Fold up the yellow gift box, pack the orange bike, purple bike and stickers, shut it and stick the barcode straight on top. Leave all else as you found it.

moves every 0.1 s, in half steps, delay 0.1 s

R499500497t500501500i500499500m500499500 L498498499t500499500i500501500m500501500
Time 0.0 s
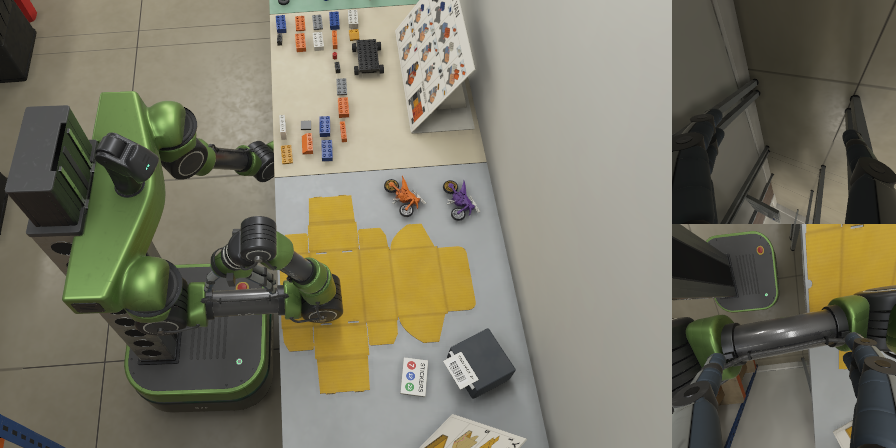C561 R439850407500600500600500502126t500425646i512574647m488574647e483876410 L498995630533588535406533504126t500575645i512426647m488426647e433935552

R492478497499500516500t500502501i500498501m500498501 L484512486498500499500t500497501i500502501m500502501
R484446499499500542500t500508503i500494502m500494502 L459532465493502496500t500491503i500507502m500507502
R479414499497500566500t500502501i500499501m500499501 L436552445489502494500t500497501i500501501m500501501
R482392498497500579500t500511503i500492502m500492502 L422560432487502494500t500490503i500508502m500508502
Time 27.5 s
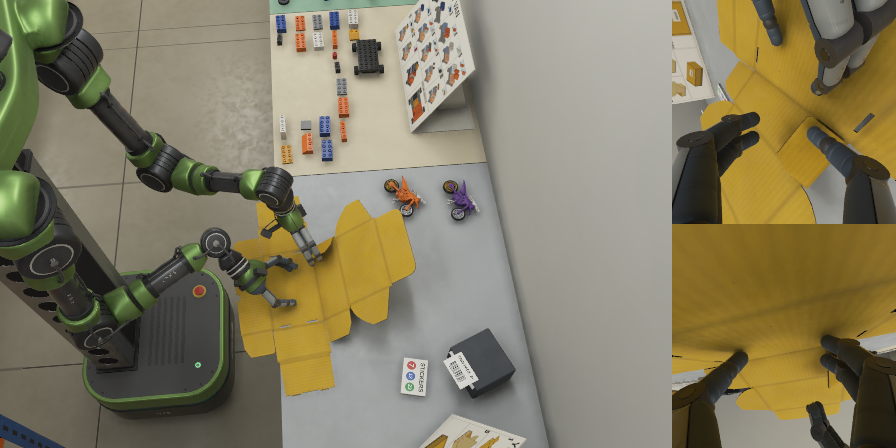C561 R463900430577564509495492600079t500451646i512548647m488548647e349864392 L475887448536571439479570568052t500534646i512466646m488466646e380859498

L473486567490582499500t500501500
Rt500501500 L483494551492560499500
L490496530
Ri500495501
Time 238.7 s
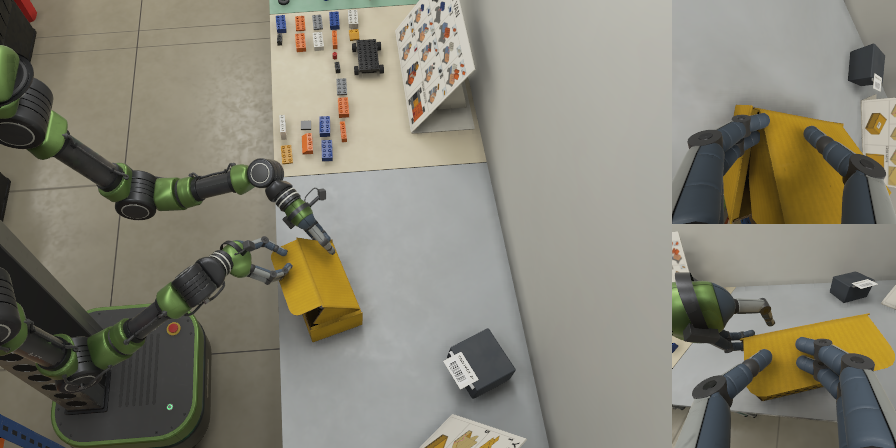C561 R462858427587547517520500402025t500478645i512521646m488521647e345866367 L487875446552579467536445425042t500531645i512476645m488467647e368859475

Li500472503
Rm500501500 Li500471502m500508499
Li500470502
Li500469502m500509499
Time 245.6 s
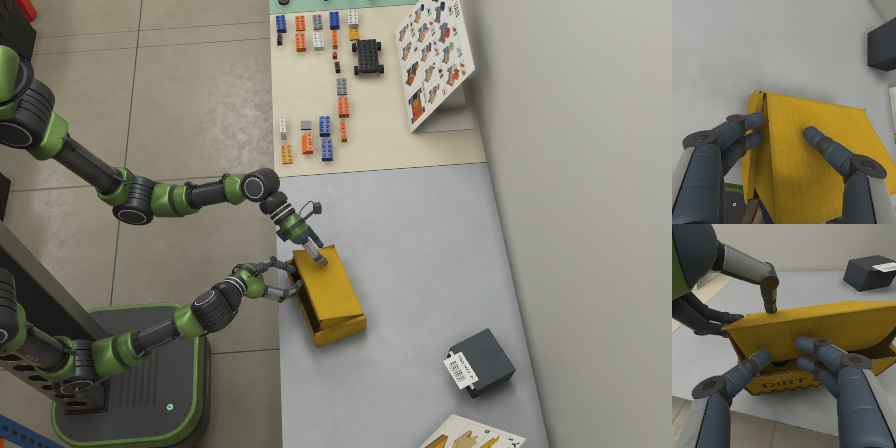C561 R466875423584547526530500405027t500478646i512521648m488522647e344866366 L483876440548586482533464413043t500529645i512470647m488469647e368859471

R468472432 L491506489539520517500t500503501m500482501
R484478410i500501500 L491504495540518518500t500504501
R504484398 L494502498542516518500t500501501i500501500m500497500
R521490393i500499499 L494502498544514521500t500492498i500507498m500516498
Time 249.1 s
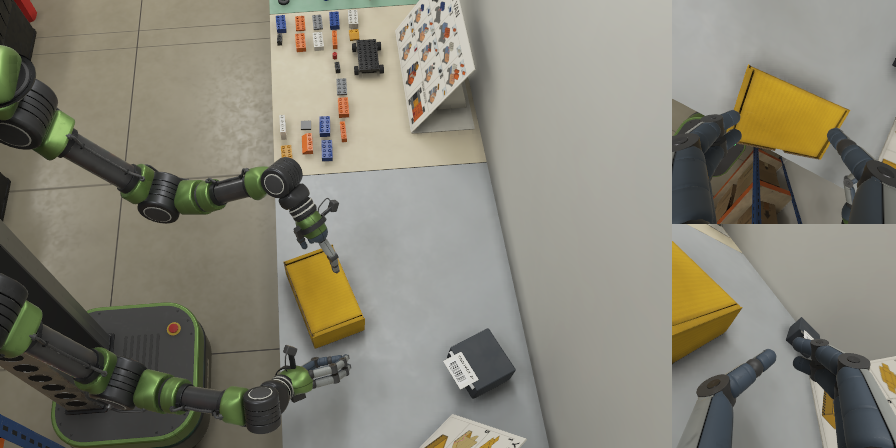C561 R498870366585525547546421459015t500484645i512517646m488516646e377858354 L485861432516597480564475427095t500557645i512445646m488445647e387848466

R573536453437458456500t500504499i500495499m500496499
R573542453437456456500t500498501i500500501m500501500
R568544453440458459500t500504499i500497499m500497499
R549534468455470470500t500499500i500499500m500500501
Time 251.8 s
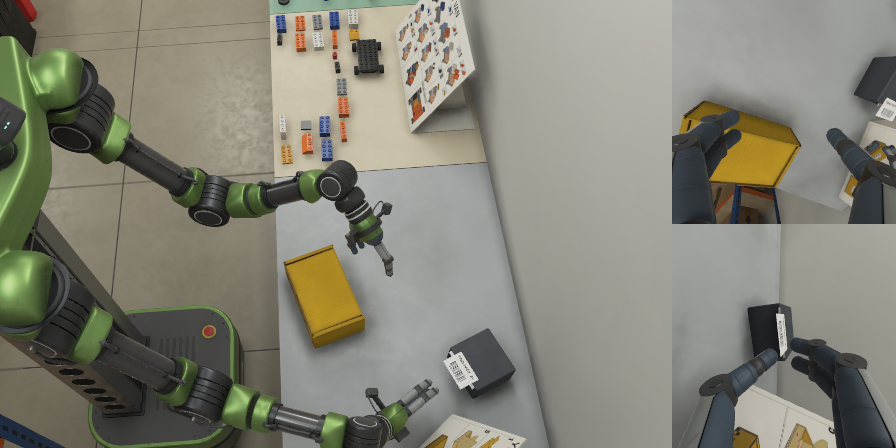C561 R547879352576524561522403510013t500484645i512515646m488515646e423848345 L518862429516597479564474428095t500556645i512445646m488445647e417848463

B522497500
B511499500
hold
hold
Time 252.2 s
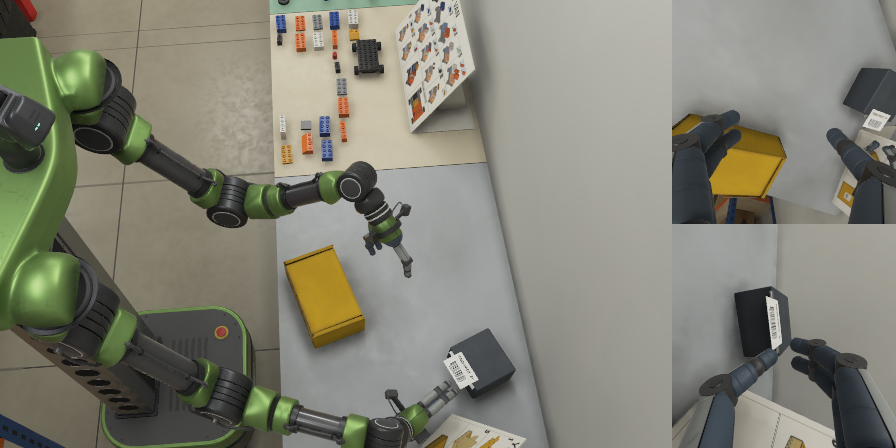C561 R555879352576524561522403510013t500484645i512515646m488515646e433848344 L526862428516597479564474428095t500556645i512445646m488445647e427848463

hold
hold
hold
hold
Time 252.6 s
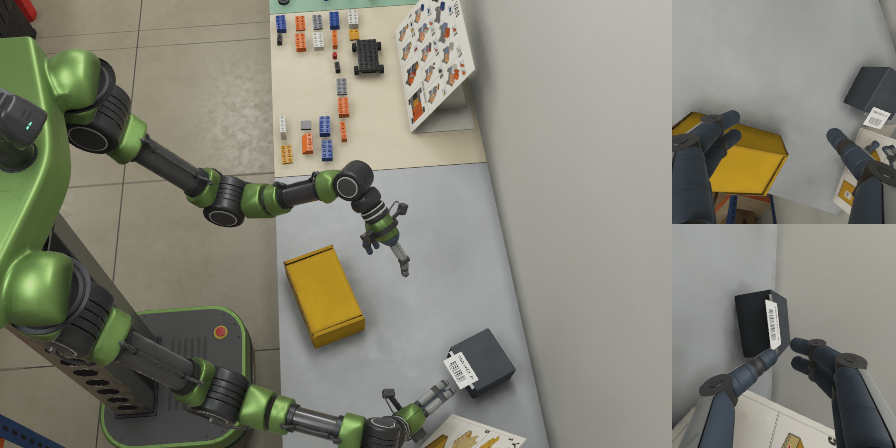C561 R555879352576524561522403510013t500484645i512515646m488515646e433848344 L526861428516597479564474428095t500556645i512445646m488445647e427848463

hold
hold
hold
hold
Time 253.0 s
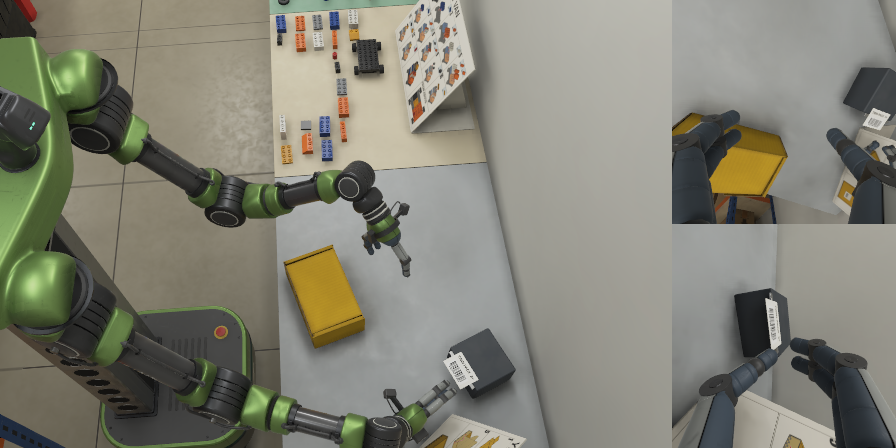C561 R555879352576524561522403510013t500484645i512515646m488515646e433848344 L526861428516597479564474428095t500556645i512445646m488445647e427848463

hold
hold
hold
R504514506506500487500
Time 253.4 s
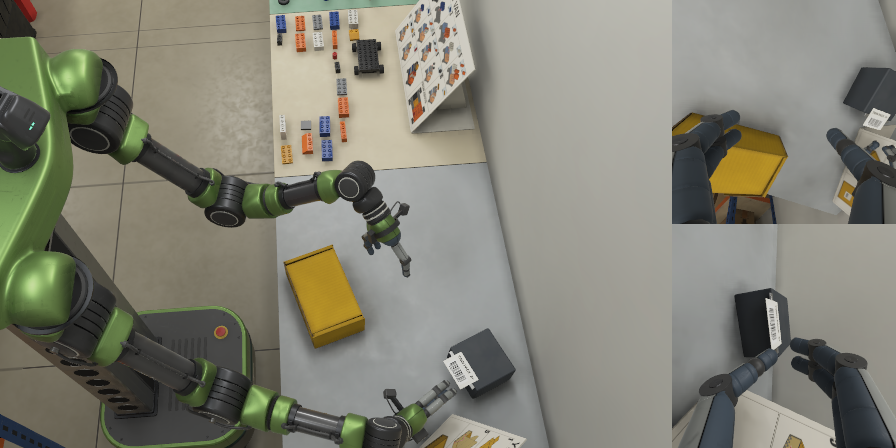C561 R555879352576524561522403510013t500484645i512515646m488515646e433848344 L526861428516597479564474428095t500556645i512445646m488445647e427848463

R511530510513498475500
R516544514516498465500
R519546513516500463500i500501500
R519534513511502472500t500503499i500498500m500498499
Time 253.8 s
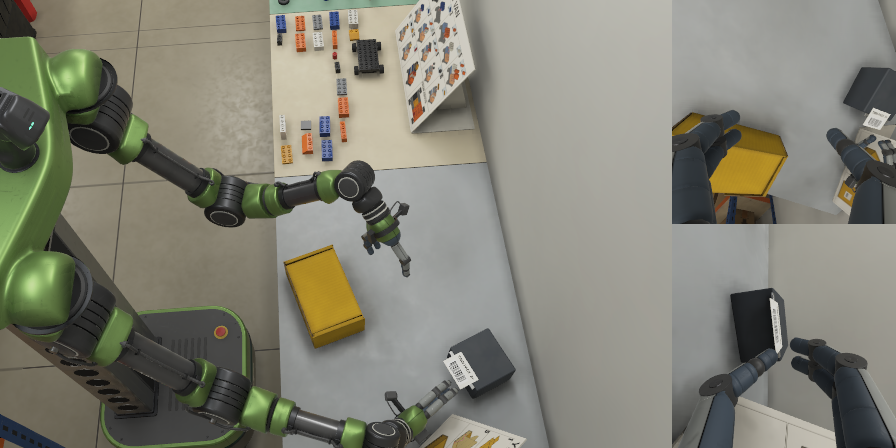C561 R557884354577507563507400503013t500484645i512515646m488515646e433847343 L526861428516597479564474428095t500556645i512445646m488445647e427848463

R516518514t500501500m500499500
R516506516t500503499m500498499
R515500518t500500501m500499501
R518498516500500500500t500503499i500498499m500498499
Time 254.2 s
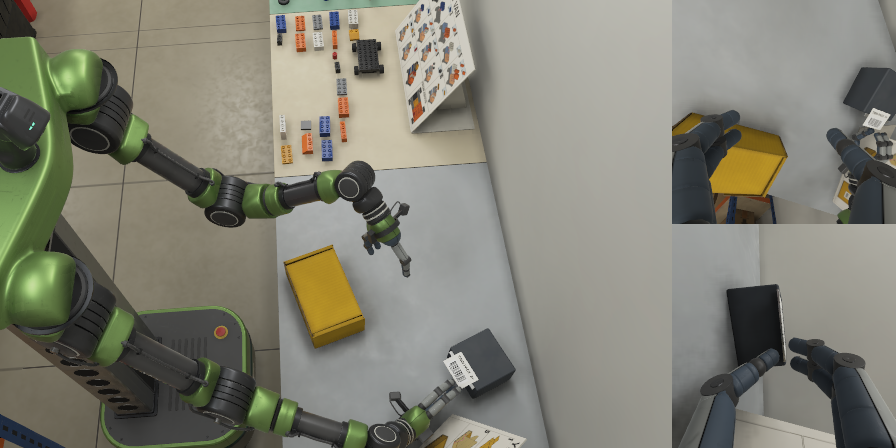C561 R560887356578500563500400500010t500487645i512513646m488513646e436845344 L526861428516597479564474428095t500556645i512445646m488445647e427848463

R516496516t500499501i500500501m500500501
R511498512
R506496508i500500501
hold
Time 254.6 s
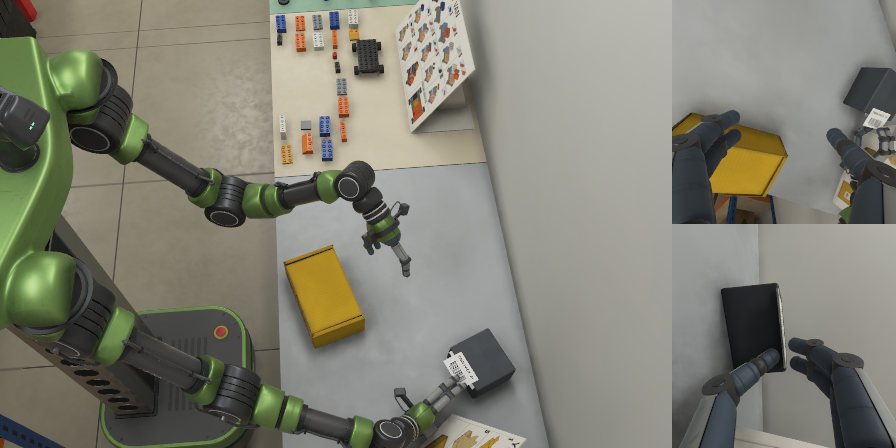C561 R563887358578500563500400500010t500486646i512513647m488513647e439843344 L526861428516597479564474428095t500556645i512445646m488445647e427848463

Rt500501500m500499500
Rt500505499i500496499m500496499
Rt500502500i500498500m500497500
Rt500505498i500496498m500496498
Rt500502500i500497500m500497500
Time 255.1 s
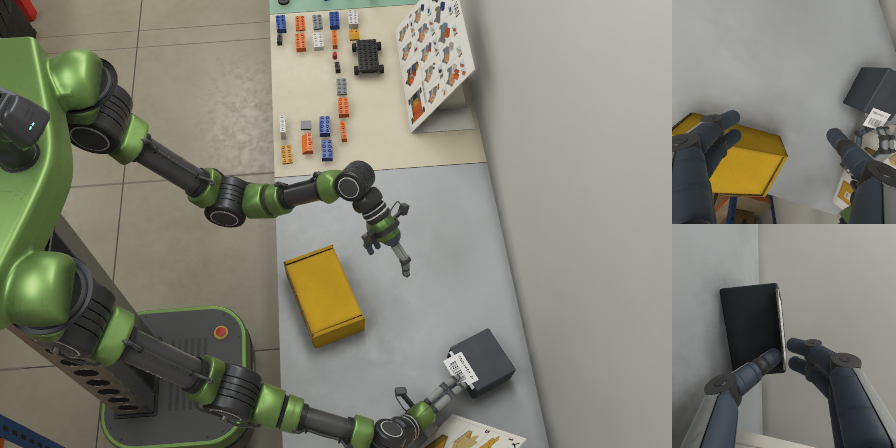C561 R563887358578500563500400500005t500489645i512511646m488511647e439843344 L526861428516597479564474428095t500556645i512445646m488445647e427848463

Rt500504500i500496500m500496500
Ri500497501m500497501
Rt500504500i500496500m500496500
Rt500505498i500496498m500496498
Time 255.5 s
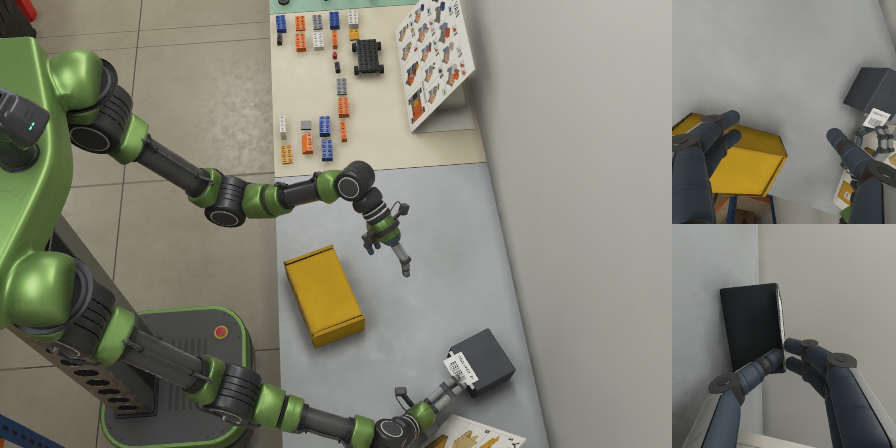C561 R563887358578500563500400500000t500492645i512508647m488508647e439843344 L526861428516597479564474428095t500556645i512445646m488445647e427848463

Rt500515492i500488494m500488494
Rt500524484i500481489m500481489
Rt500524484i500480489m500480489
Rt500524485i500479489m500480489
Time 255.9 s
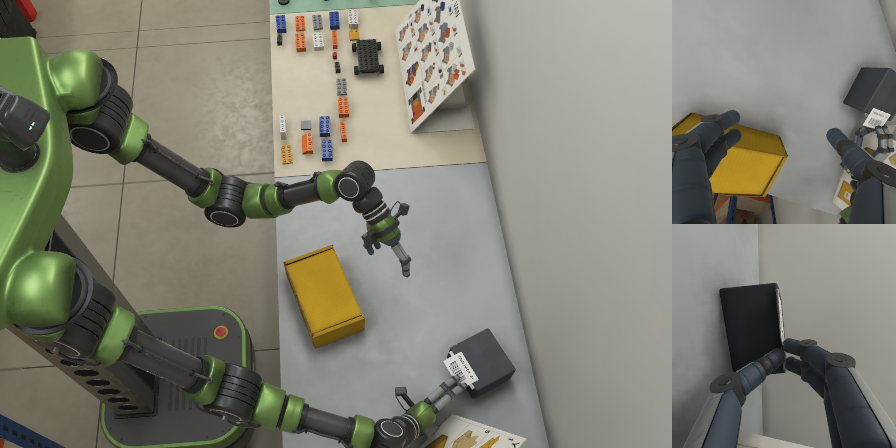C561 R563887358578500563500400500000t500494644i512507646m488506646e440843344 L526861428516597479564474428095t500556645i512445646m488445647e427848463

hold
hold
R496496501485500493500
R495492503471500486500
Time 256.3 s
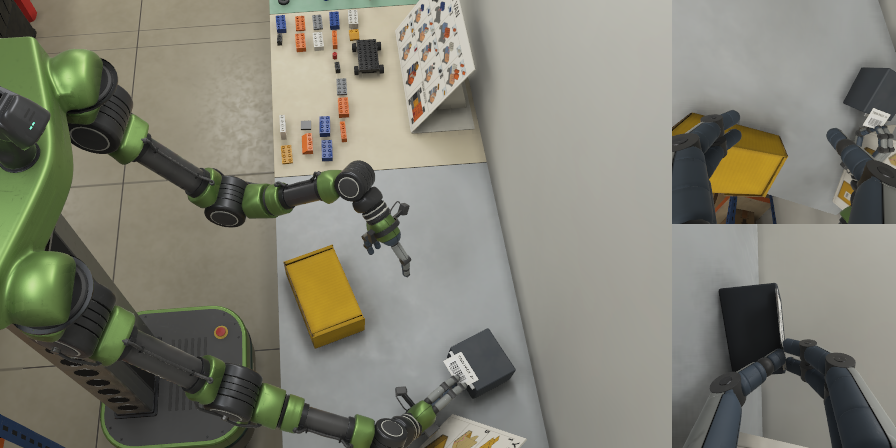C561 R563887358578500563500400500000t500495644i512506646m488506646e440843344 L526861428516597479564474428095t500556645i512445646m488445647e427848463

R495488503458500480500
R492484504453500476500
R492482506451500475500
R491480508451500475500
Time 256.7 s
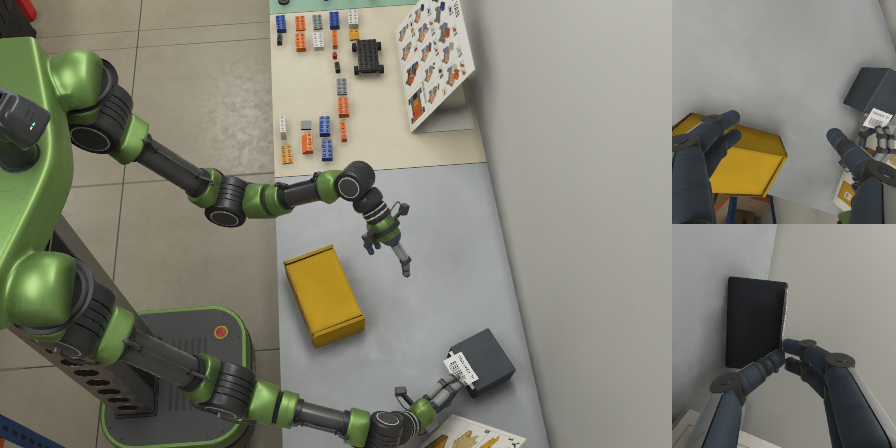C561 R563885358578506562488404524000t500495644i512506646m488506646e434848347 L526862428516597479564474428095t500556645i512445646m488445647e427848463

R491476509453500476500
R490474511455500477500
R489470513461500478500
R487466513468500483500
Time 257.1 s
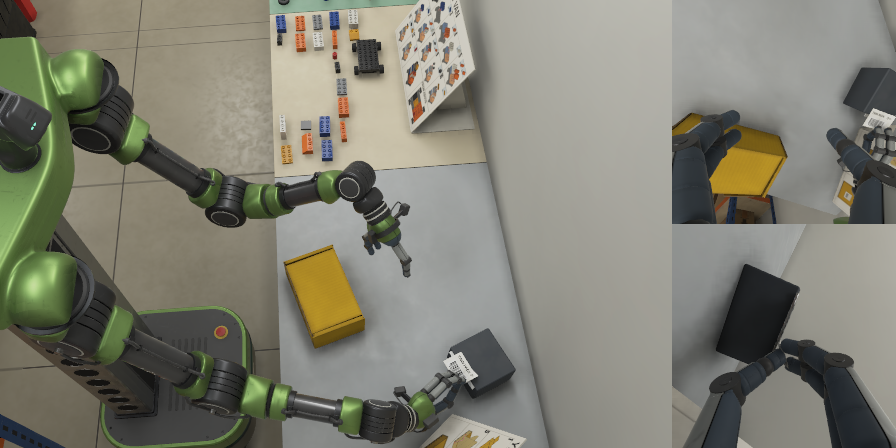C561 R563883360579512560477415547000t500494644i512505646m488506646e429852350 L526862428516597479564474428095t500556645i512445646m488445647e427848463

R489462513482500490500
R492460510494500494500
R494464506501500496500
hold
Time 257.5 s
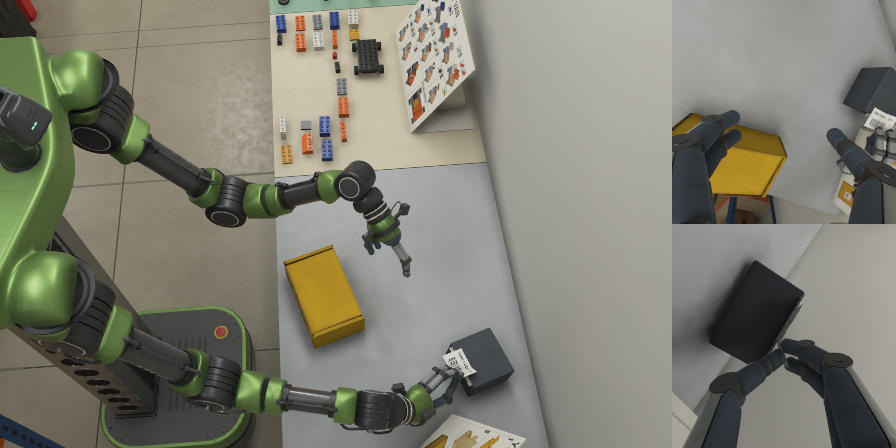C561 R562881362580514559474419553000t500494644i512505646m488506646e426853352 L526862428516597479564474428095t500556645i512445646m488445647e427848463

hold
Rt500521488m500479489
hold
hold
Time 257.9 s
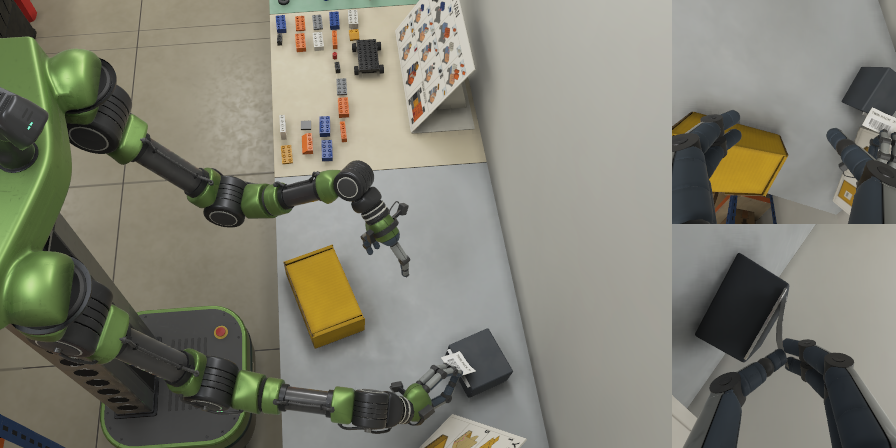C561 R561878361580512559473419552000t500495643i512506646m488507646e426853352 L525861428516597479564474428095t500556645i512445646m488445647e427848463

hold
hold
R494484504496500499500
R492470510494500498500
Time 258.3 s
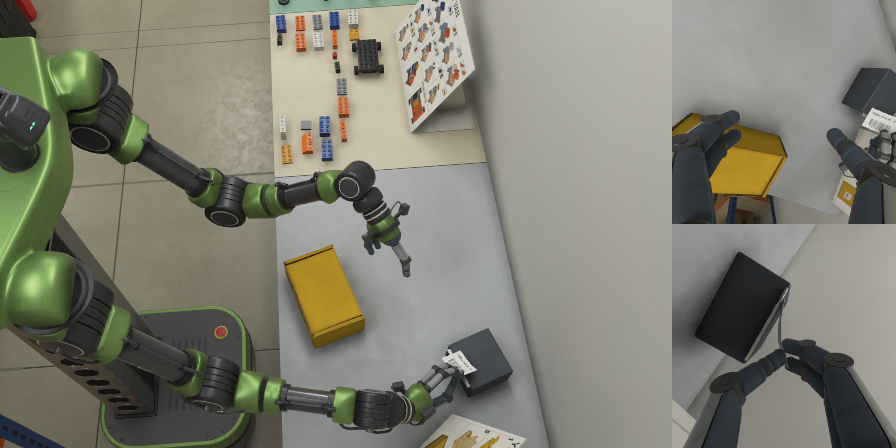C561 R561878362580512559473419553000t500495643i512506646m488507646e426853352 L526861428516597479564474428095t500556645i512445646m488445647e427848463

R491460516494500504500
R486458516497500514500
R471464505503502530500
R449474494504504546500
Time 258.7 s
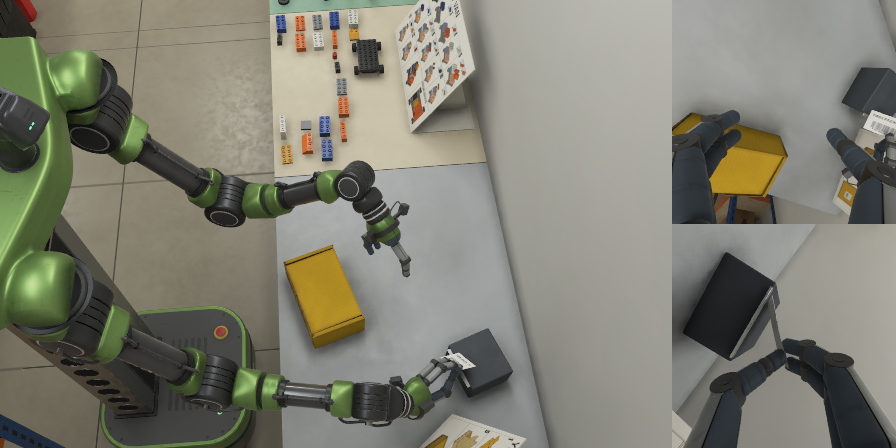C561 R559872364579518559478419554000t500495643i512506646m488507646e425854353 L526861428516597479564474428095t500556645i512445646m488445647e427848463

R418488498502512549500
R391502510498520544500
R379524523494524536500
R377546528492524531500
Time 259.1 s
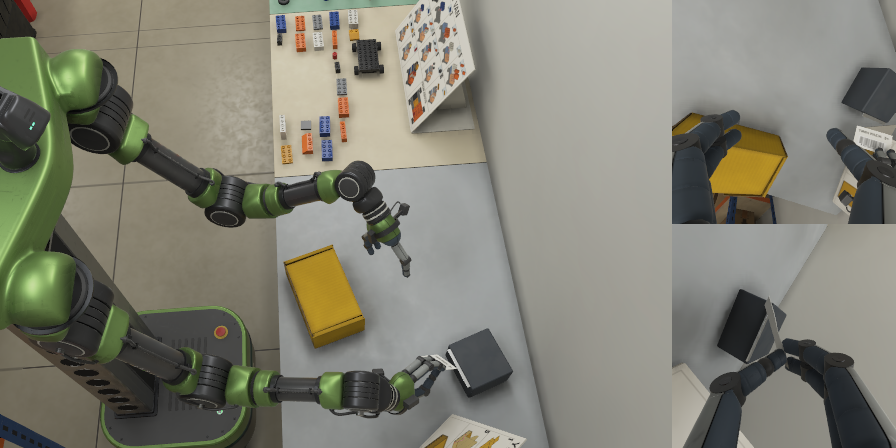C561 R545872364577537552504417555000t500495643i512506646m488507646e419858355 L526861428516597479564474428095t500556645i512445646m488445647e427848463

R387568530490522528500
R399580525492520525500
R431562517494514517500
R461536508
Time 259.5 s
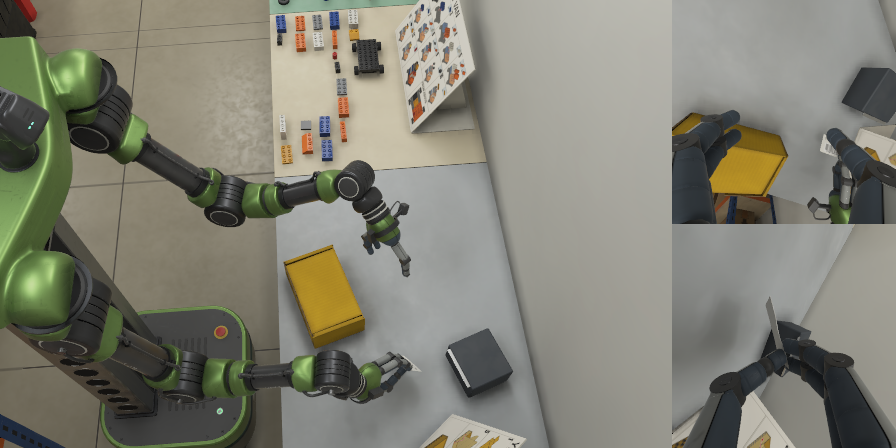C561 R530882367576549542520420557000t500495643i512506646m488507646e408862358 L526861428516597479564474428095t500556645i512445646m488445647e428848463

hold
R493504502t500520488i500479488m500478488
hold
hold
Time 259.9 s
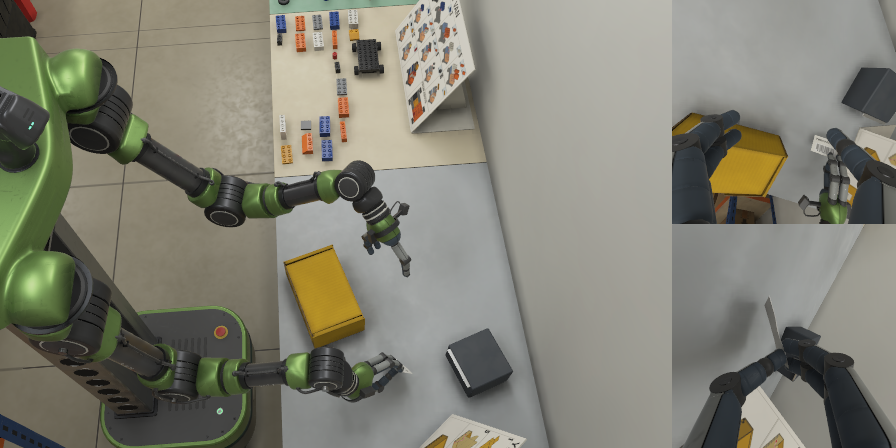C561 R527886368576552540523422557000t500495643i512506646m488507646e404863359 L526861428516597479564474428095t500556645i512445646m488445647e428848463

hold
R497492501e502492501 L497492501e502492501
R497480501e502482501 L497480501e502480501
R498464499e502466501 L497464501e502464501
R498450499e502452501 L497450501e504452499
R498436499e504444499 L497436501e504442499
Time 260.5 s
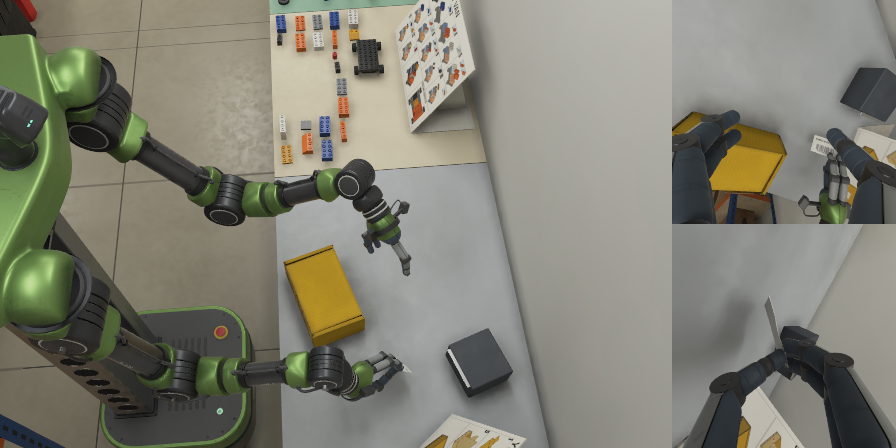C561 R527882368576552540523422557000t500495643i512506646m488507646e404859359 L526858428516597479564474428095t500556645i512445646m488445647e428844463

R497430501e506442500 L498430499e506438500
R497432501e504442499 L498432499e506438500
R497438501e504442501 L498438499e504440499
R497440501e504442501 L497440501e502442501
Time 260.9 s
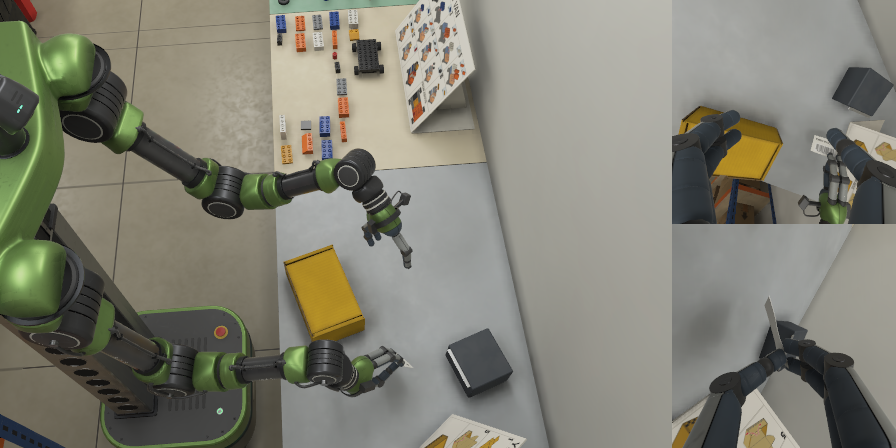C561 R527872368576552540523422557000t500495643i512506646m488507646e405850359 L526848428516597479564474428095t500556645i512445646m488445647e428834463

R497442501e504442501 L497442501e502442501
R497442501e504442501 L497442501e502442501
R497442501e504442501 L497442501e502442501
R498442499t500520489i500479487e502442501 L497444501e502442501
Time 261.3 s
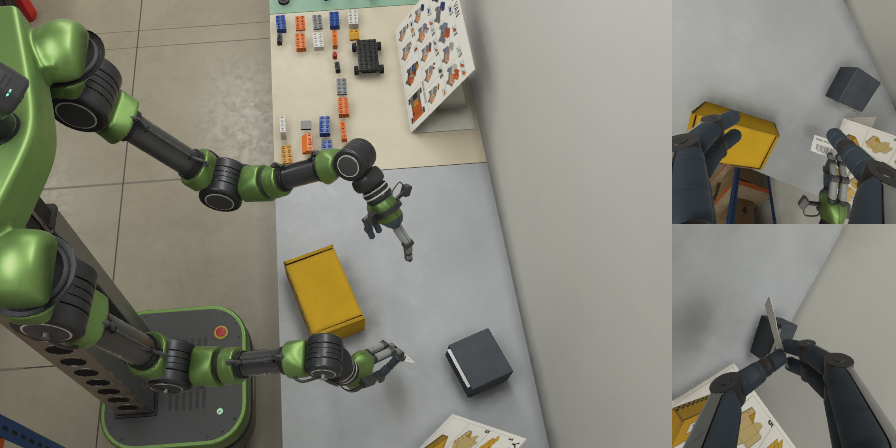C561 R527863368576552540523422557000t500495643i512506646m488507646e405841359 L526838428516597479564474428095t500556645i512445646m488445647e428825463

R498442499e504442501 L497442501e502442501
R498444499e502442501 L497444501e502442501
R497442501e504442501 L497442501e502442501
R497444501e502442501 L497444501e502442501
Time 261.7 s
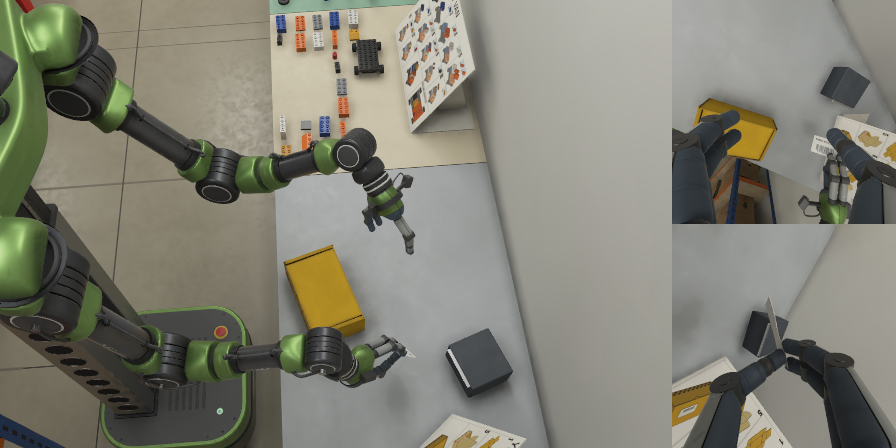C561 R527855368576552540523422557000t500495643i512505646m488506646e405834359 L526831428516597479564474428095t500556645i512445646m488445647e428819463

R497448501e502442501 L497450501e500444500
R497462501e500450500 L497462501e498452499
R497476501
L498488499
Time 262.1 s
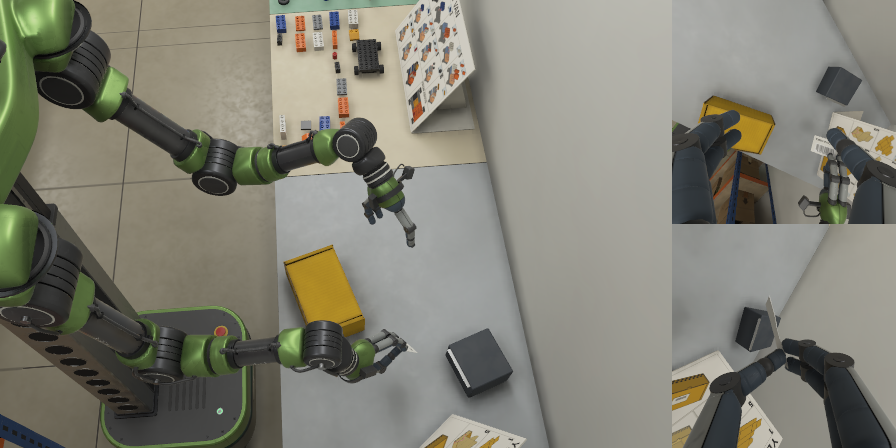C561 R527846368576552540523422557000t500495643i512505646m488506646e404824359 L526822428516597479564474428095t500556645i512445646m488445647e428809463

hold
hold
hold
hold
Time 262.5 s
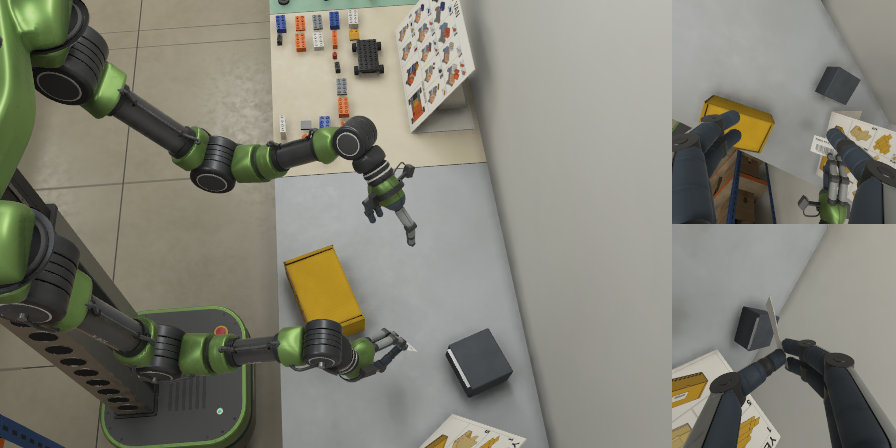C561 R527846368576552540523422557000t500495643i512505646m488506646e404823359 L526822428516597479564474428095t500556645i512445646m488445647e428808463

R471488530499506504500 L453508503485500489500
R444482561497510509500 L410522506472500478500
R418480587496512511500t500519490m500477487 L377542509461500470500
R408482598494512513500 L368554511458500467500
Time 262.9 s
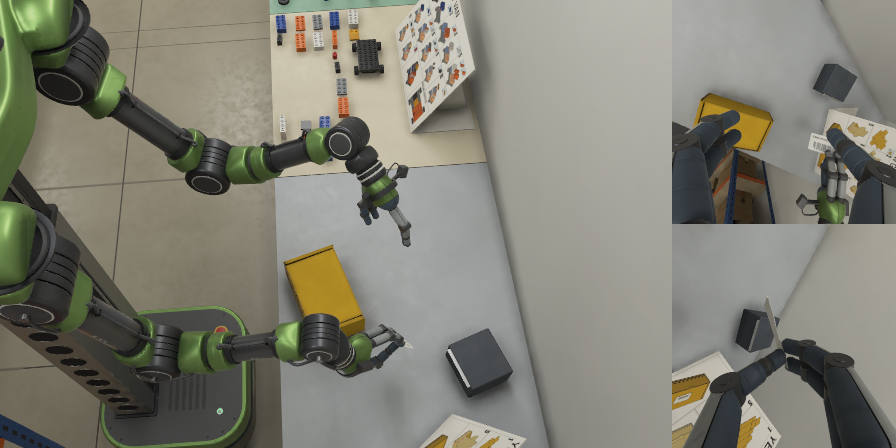C561 R522845373575554537527423557000t500495643i512505646m488506646e400825361 L519824428522593471562464430095t500556645i512445646m488445647e413817466

R406494599496512513500 L375572509460500470500
R408508598495512515500 L386590506463498473500
R412524593495514515500 L401604505466498476500
R415536592495512515500 L410612504469498479500
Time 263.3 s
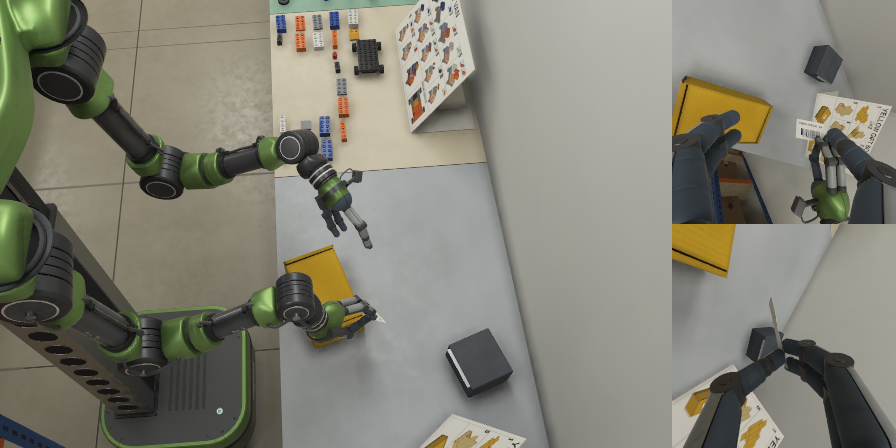C561 R507844388574561530537427557000t500495644i512505646m488506646e392826363 L500835429537580453554440441095t500556645i512445646m488445647e384826470

R418550588496512513500 L416618506471498480500
R419560585496512513500 L422614506473498480500
R423566580496510513500 L444584504
R432564572498510512500 L467546504
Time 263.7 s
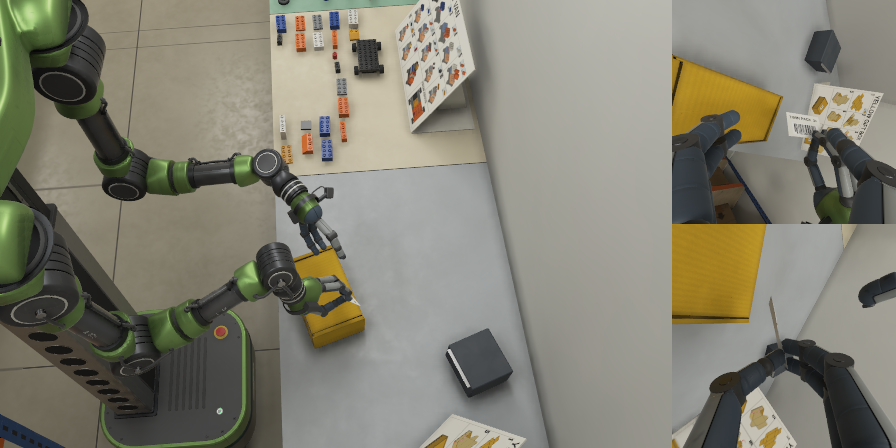C561 R494852402571567523547432556000t500495644i512505646m488506646e387827364 L487853429545567441546426451095t500556645i512445646m488445647e366827470

R449550552
R468534532 L496506499
hold
R492506504499500502500
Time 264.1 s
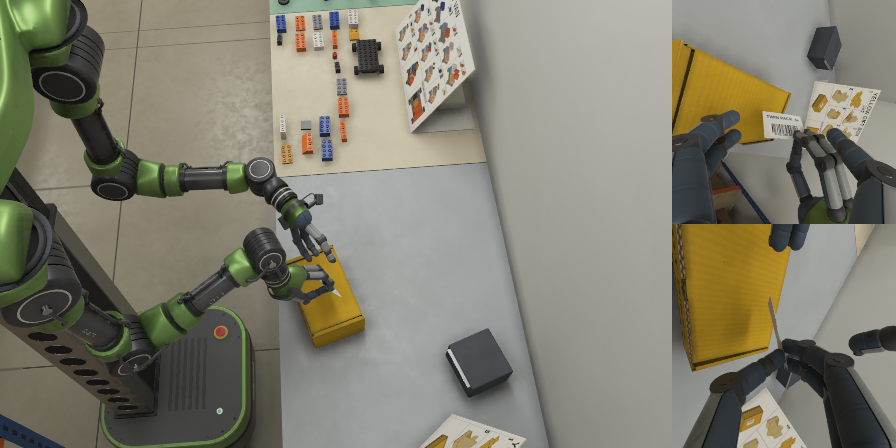C561 R487860410569570519552434555000t500495644i512505646m488506646e385827364 L485857429547565440545424454095t500556645i512445646m488445647e364827470

hold
hold
hold
hold
hold
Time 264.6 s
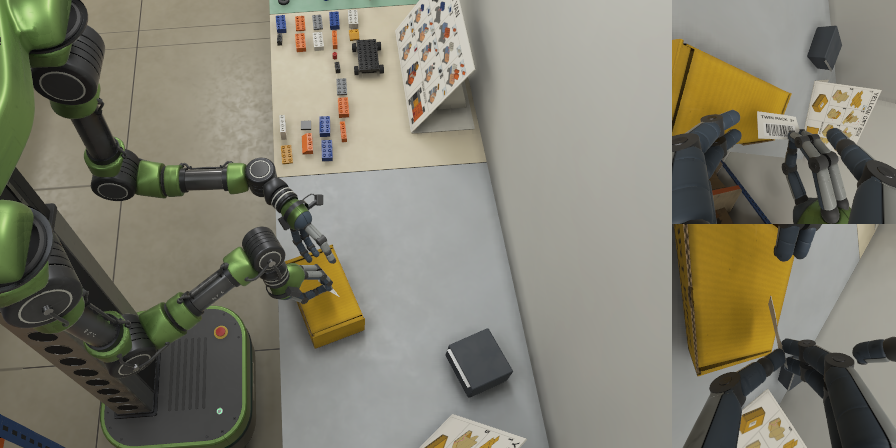C561 R486861411568571519552435555000t500495644i512505646m488506646e385827364 L485857429547565440545424453095t500556645i512445646m488445647e364827470

hold
L497498497
R499498497
hold
L499498497
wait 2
